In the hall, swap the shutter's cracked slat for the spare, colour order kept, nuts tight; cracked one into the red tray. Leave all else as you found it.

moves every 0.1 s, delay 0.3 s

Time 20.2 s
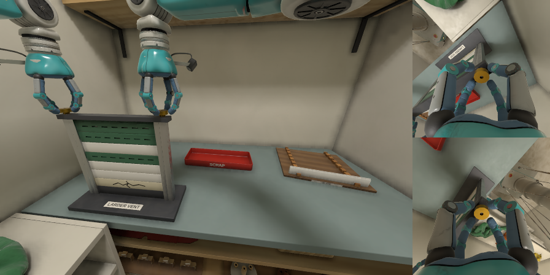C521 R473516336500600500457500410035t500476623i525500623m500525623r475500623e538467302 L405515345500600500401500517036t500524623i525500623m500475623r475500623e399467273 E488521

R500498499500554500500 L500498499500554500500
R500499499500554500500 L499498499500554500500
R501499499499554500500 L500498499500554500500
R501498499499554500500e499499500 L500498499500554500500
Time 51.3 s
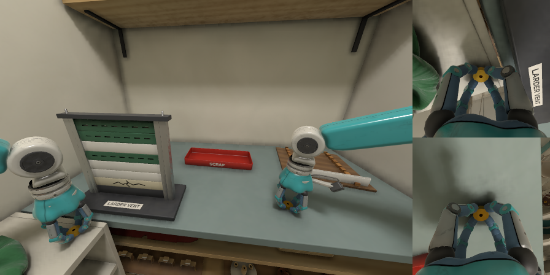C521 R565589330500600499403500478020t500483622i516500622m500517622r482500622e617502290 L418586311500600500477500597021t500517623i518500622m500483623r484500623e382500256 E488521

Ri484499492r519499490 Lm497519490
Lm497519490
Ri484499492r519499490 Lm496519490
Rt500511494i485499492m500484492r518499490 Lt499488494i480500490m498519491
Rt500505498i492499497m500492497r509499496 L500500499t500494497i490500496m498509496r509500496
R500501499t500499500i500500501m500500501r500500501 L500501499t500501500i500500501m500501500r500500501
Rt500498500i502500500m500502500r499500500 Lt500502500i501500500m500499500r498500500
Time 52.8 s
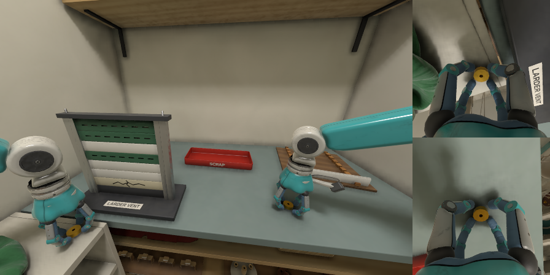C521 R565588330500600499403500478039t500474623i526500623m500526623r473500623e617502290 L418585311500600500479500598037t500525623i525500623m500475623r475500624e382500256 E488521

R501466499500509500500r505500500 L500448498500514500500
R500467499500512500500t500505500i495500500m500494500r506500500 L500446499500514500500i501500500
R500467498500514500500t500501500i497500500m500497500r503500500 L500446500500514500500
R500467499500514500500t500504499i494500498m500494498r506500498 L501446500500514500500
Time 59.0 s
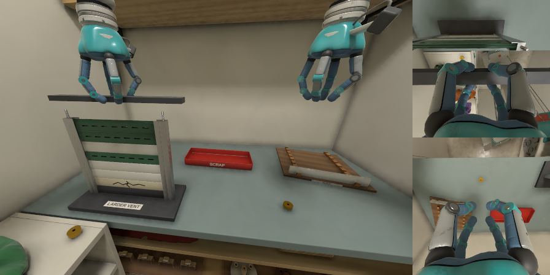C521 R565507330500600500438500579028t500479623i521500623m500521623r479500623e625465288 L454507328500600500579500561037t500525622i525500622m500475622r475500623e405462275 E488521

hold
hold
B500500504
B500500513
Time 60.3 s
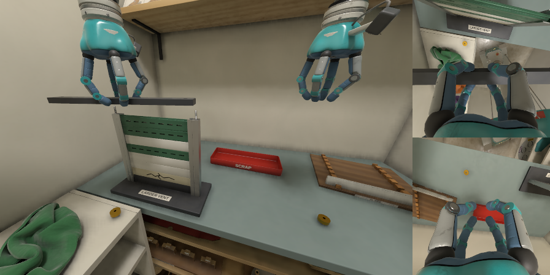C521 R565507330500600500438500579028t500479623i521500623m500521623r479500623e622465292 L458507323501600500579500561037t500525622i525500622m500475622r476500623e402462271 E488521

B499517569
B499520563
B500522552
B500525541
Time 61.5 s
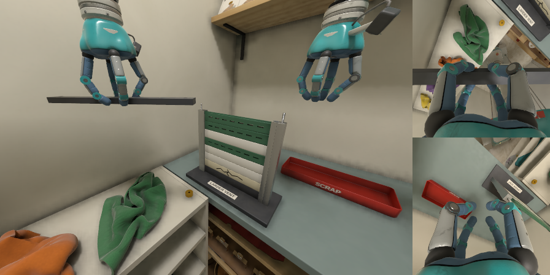C521 R565507330500600500438500579028t500479623i521500623m500521623r479500623e625465289 L458507323501600500579499561037t500525622i525500622m500475622r476500623e404461274 E488521

L501498498
hold
hold
R493499503500504500500 B500500500
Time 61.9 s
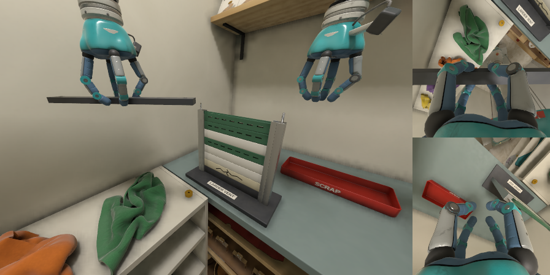C521 R565507330500600500438500579028t500479623i521500623m500521623r479500623e625465288 L458507323501600500579499561037t500525622i525500622m500475622r476500623e404461274 E488521

R486499507500509500500
R480500511500513500500
R476500513500516500500
R473500514500517500500 L499497497
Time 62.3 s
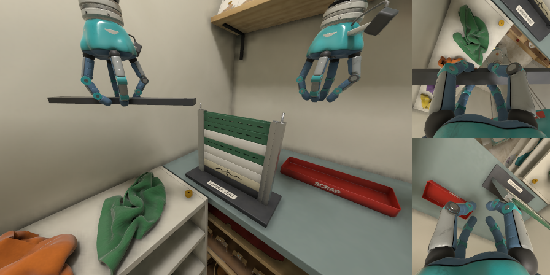C521 R564507331500600500440500580028t500479623i521500623m500521623r479500623e624465289 L458507323501600500579499561037t500525622i525500622m500475622r476500623e404462275 E488521

R473501515500517500500
R473501514500517500500
R474501513501517500500
R476502512501517500500 L501498499
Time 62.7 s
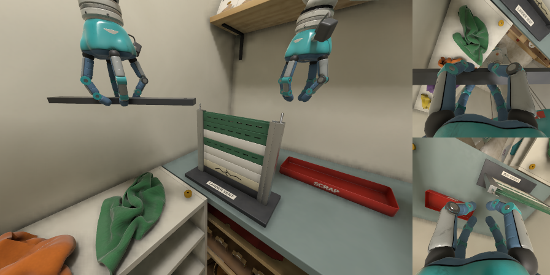C521 R552508338500600499463501593028t500479623i521500623m500521623r479500623e611467299 L458507323501600500579499561037t500525622i525500622m500475622r476500623e404461274 E488521

R476503513500516501500
R473506516500511501500 L502498500
R469508517500506500500
R467511518
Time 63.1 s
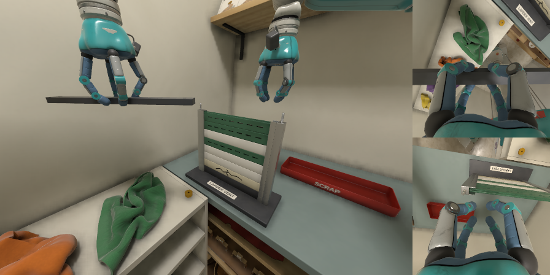C521 R542509343501600500485500599028t500479623i521500623m500521623r479500623e603467303 L458507323501600500579499561037t500525622i525500622m500475622r476500623e404461274 E488521

R467512518
R474510514
R483507509 L500498499
R492502504
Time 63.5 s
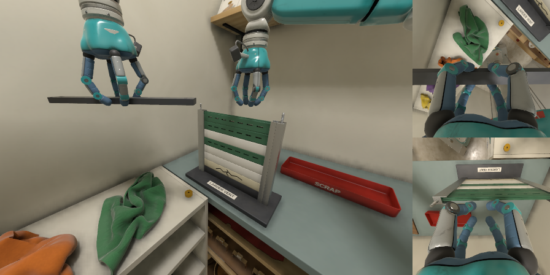C521 R527514352501600499496501600028t500479623i521500623m500521623r479500623e583470309 L458507323501600500579499561037t500525622i525500622m500475622r476500623e404461274 E488521

R498499500
R500498499
hold
hold
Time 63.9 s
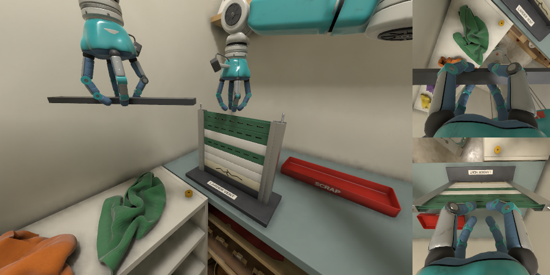C521 R520517355501600500496500600028t500479623i521500623m500521623r479500623e577471310 L458507323501600500579499561037t500525622i525500622m500475622r476500623e404461274 E488521

R502503498500499501500
R504509498
R504514498
R502515498501499500500t500504500i495500500m500495500r505500500 Li472501485m499529484r530501483
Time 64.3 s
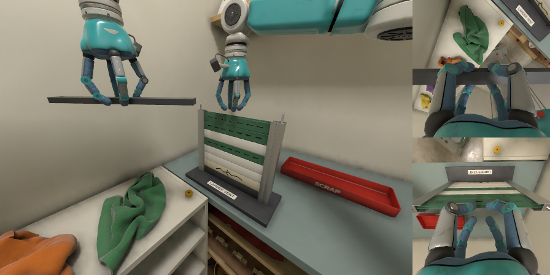C521 R520517355501600500496500600028t500479623i521500623m500521623r479500623e577471310 L458507323501600500579499561037t500525622i525500622m500475622r476500623e404461274 E488521

R501514499t500505500e503504500
R501511499500500500500t500505500i495500500m500494500r506500500 Li472501485m499529484r530501483
R500505499t500505500i494500500m500494500r506500500 Li472501485m499529484r530501483
Rt500505500i494500500m500494500r506500500 Li472501485m499529484r530501483
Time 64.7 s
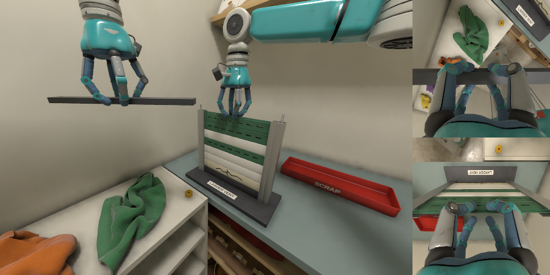C521 R521523355500600500494500600027t500480623i520500623m500520623r480500623e579475310 L458507323501600500579499561037t500525622i525500622m500475622r476500623e404461274 E488521

Rt500500499i494500500m500498500r504500500 Li472501485m499529484r530501483
Rt500507496i489500494m500489494r511500494 Li472501485m499529484r530501483
Rt500514491i479500486m500478486r521500486 Li472501485m499529484r530501483
Rt500520488i472500479m500471479r529500479 Li472501485m499529484r530501483
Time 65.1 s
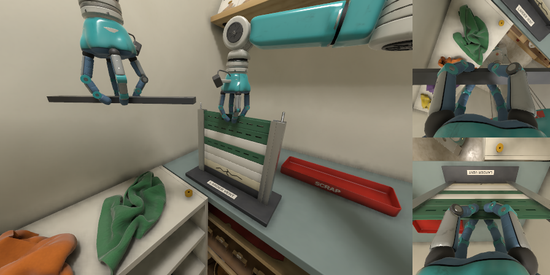C521 R522526355500600500494500600016t500485624i515500624m500515624r485500624e580475310 L458506323501600500579499561037t500525622i525500622m500475622r476500623e404461274 E488521

R500497499m500473481r527500481 Li472501485m499529484r530501483
R500489499t500517490 Li472501485m499529484r530501483
R500478499 Li472501485m499529484r530501482
R501464499i474500481 Li472501485m499529484r530501482
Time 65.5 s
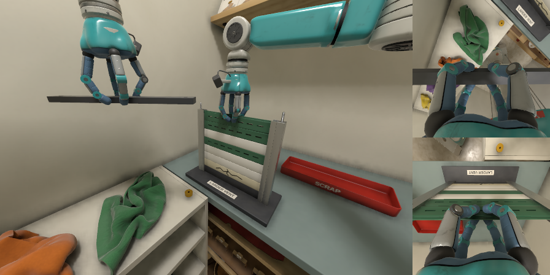C521 R522526355500600500494500600011t500488622i513500623m500512623r488500623e580475310 L458506323501600500579499561037t500525622i525500622m500475622r476500623e404461274 E488521

R502454498 Li472501485m499529484r530501483
R509456495 Li472501485m499529484r530501483
R519466491 Li472501485m499529484r530501483
R534480486 Li472501485m499529484r530501483
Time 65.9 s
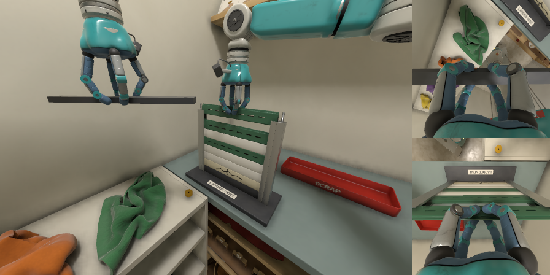C521 R522515355500600500495500600011t500488622i513500623m500512623r488500623e579468309 L458506323501600500579499561037t500525622i525500622m500475622r476500622e404461274 E488521

R545493481 Li472501485m499529484r530501483
R551500479e553500484 Li472501485m499529484r530501483
R551501478500500500500 Li472501485m499529484r530501483
R551501478 Li472501485m499529484r530501483
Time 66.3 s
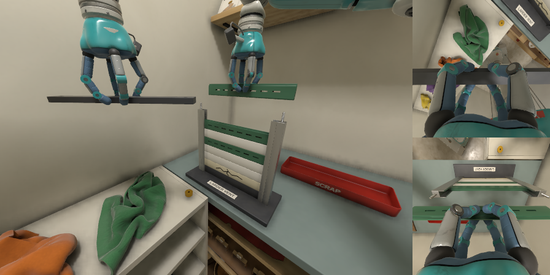C521 R530504352500600500495500600011t500488622i513500623m500512623r488500623e587464308 L458506323501600500579499561037t500525622i525500622m500475622r476500622e405461274 E488521

R551501478 Li472501485m499529484r530501483
R552501479500500500500 Li472501485m499529484r530501483
R551501479501499500500 Li472502485m499529484r530501483
R549503479 Li472502485m499529484r530501483
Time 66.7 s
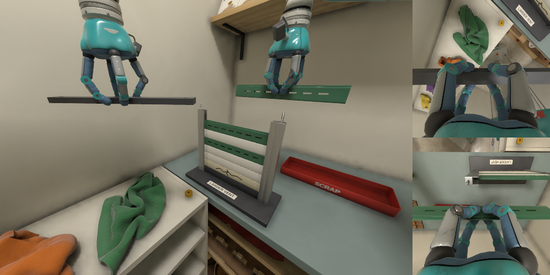C521 R552505343499600500495500600011t500488622i513500623m500512623r488500623e610465299 L458507323501600500579499561037t500525622i525500622m500475622r476500622e404461274 E488521

R547505480 Li472502485m499529484r530502483
R543511484 Li472502485m499529484r530502483
R540517488 Li472502485m499529484r530502483
R535524491 Li472502485m499529484r530502483
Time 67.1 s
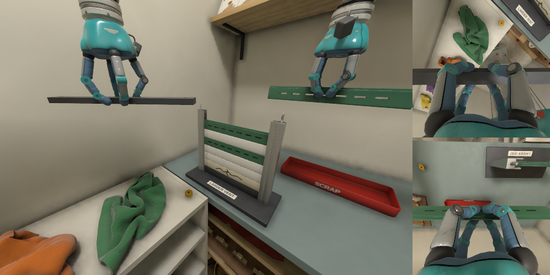C521 R575506335499600501494498600011t500488622i512500623m500512623r488500623e628464284 L458507323501600500579499561037t500525622i525500622m500475622r476500622e404461274 E488521

R530530495 Li472502485m499529484r530502483
R525538499 Li472502485m499529484r530502483
R521544502e504507495 Li472502485m499529484r530502483
R518548504 Li472502485m499529484r530502483
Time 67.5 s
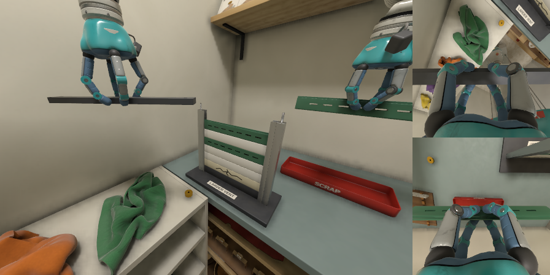C521 R594516329498600501494499600011t500488622i512500623m500512623r488500623e639463269 L458507323501600500579499561037t500525622i525500622m500475622r476500622e404461274 E488521

R517549505 Li472502485m499529484r530502483
R516550505 Li472502485m499529484r530502483
R516551506 Li472502485m499529484r530502483
R516550506 Li472502485m499529484r530502483
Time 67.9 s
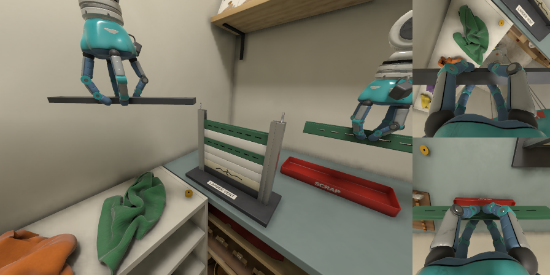C521 R602534330498600501494499600011t500488622i512500623m500512623r488500623e640466268 L458507323501600500579499561037t500525622i525500622m500475622r476500622e404461274 E488521

R516550505 Li472502485m499529484r530502483
R513548504 Li472502485m499529484r530502483
R511545503 Li472502485m499529484r530502483
R506535502 Lt500480490i472502485m499529484r530502483
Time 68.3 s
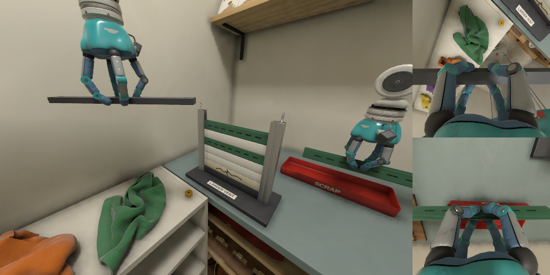C521 R609557333498600501494499600011t500488622i512500623m500512623r488500623e640476271 L458507323501600500579499561037t500525622i525500622m500475622r476500622e404461274 E488521

R502523500 Li472502485m499529484r530502483
R501510499e497504504 Li472502485m499529484r530502483
Li472502485m499529484r530502483
Li472502485m499529484r530502483
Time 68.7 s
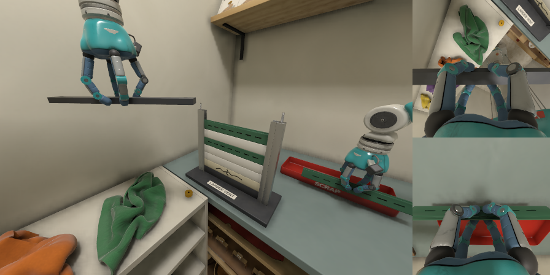C521 R613578334498600501494499600011t500488622i512500623m500512623r488500623e637488274 L458507323501600500579499561037t500525622i525500622m500475622r476500622e404461274 E488521

Li472502485m498529484r530502483
Li472502485m498529484r530502483
Li472502485m498529484r530502483
R500499499 Li472502485m498529484r530502483
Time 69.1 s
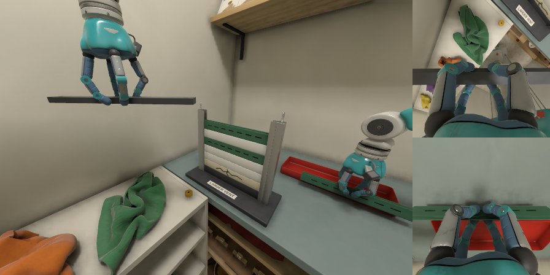C521 R614580334498600501494499600011t500488622i512500623m500512623r488500623e636488275 L458507323501600500579499561037t500525622i525500622m500475622r476500622e404461274 E488521

R501504498 Li472502485m498529484r530502483
R501509497 Li472502485m498529484r530502483
R501511497501499501500 Li472502485m498529484r530502483
R501511498 Li472502485m498529484r530502483
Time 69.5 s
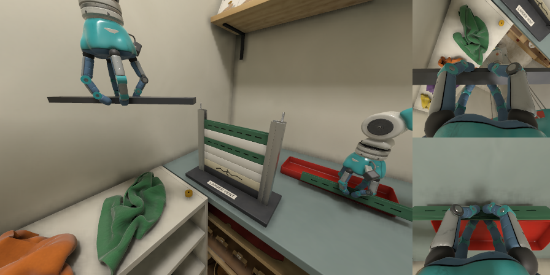C521 R614580334498600501494499600011t500488622i512500623m500512623r488500623e636488275 L458507323501600500579499561037t500525622i525500622m500475622r476500622e404461274 E488521

R500509499 Li472502485m498529484r530502483
R500506499 Li472502485m498529483r530502483
Li472502485m498529483r530502483
Li472502485m498529484r530502483
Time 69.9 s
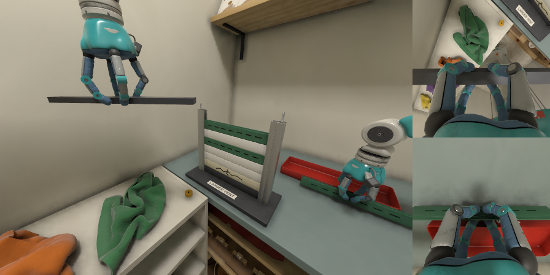C521 R614585333497600502493498600011t500488622i512500623m500512623r488500623e636490275 L458507323501600500579499561037t500525622i525500622m500475622r476500622e404461274 E488521

Rt500516491i473500480r526500481 Li472502485m498529484r530502483
Li472502485m498529484r530502483
Li472502485m498529484r530502483
R500500500 Li472502485m498529484r530502483
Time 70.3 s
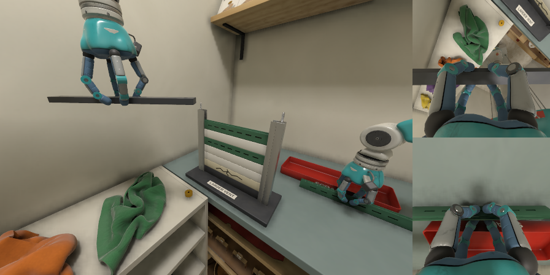C521 R614587333497600502493498600011t500488622i512500623m500512623r488500623e636492275 L458507323501600500579499561036t500525622i525500622m500475622r476500622e404461274 E488521

Li472502485m498529484r530502483
R500500499 Li472502485m498529484r530502483
Li472502485m498529484r530502483
Li472502485m498529484r530502483
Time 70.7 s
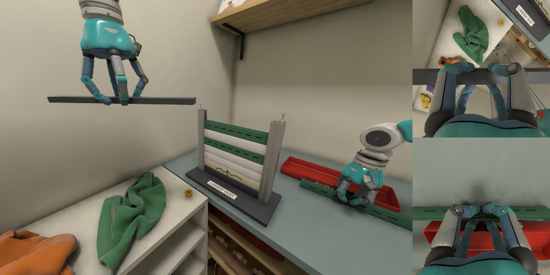C521 R614587334498600502493498600011t500488622i512500623m500512623r488500622e635492275 L458507323501600500579499561036t500525622i525500622m500475622r476500622e404461274 E488521

Li472502485m498529484r530502483
Rt500512493i479500486m500479487r521500487 Li472502485m498529484r530502483
Rt500504498i492500496m500492496r508500496 Li472502485m498529484r530502483
R500499499500501500500t500499500i501500500m500501500r499500500 Li472502485m498529484r530502483
